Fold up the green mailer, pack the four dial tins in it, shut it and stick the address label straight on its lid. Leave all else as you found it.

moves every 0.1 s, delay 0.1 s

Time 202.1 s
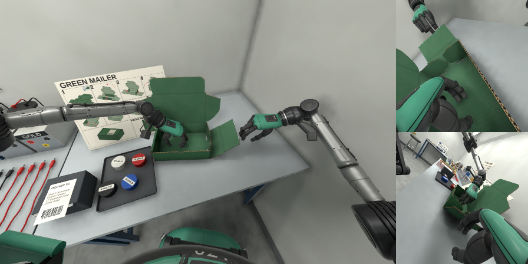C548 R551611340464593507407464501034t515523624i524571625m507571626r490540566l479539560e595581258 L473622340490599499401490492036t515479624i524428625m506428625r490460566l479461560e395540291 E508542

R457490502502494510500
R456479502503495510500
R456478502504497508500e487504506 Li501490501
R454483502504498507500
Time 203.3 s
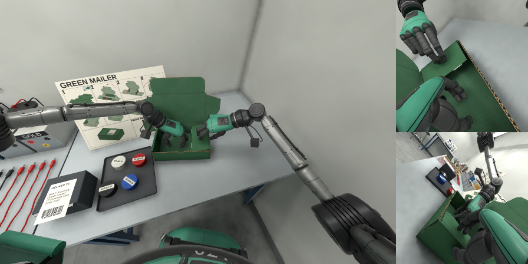C548 R508609341467591525406469488035t515523624i524573625m506572626r490540566l479539560e580588262 L473622340490599499401490492036t515479624i524428626m507427625r490460566l479461560e396540291 E508542

R498514502506506484500 Li501490500
R498510504507506484500i500498500
R498506504507505484500i500497500
R499504501506506485500
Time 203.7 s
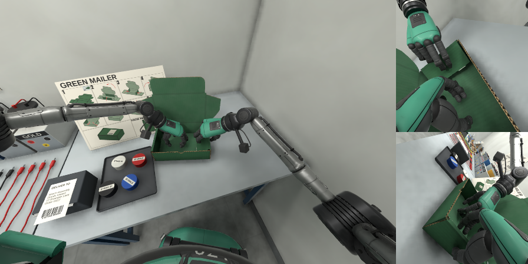C548 R507614343491593536400493494036t515523624i524576626m506572626r490540566l479539560e581587263 L473622340490599499401490492036t515479624i524427625m507427625r490460566l479461560e396540291 E508542

R500502500505505488500i499496500m500499500 Lm499500500
Ri499496500
R501501501i499495500
Li501491502
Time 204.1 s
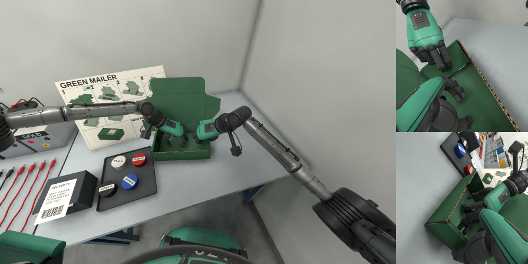C548 R507614342506591541400507499035t515523624i524574626m506571626r490540566l479539560e581586264 L473622340490599499401490492036t515479624i524427625m506428625r490460566l479461560e396540291 E508542

Ri500495499
Ri500495499 Li501492502
R501502501500501499500t500502500m500497500
R500504501504503494500t500504500i500497499m500494499
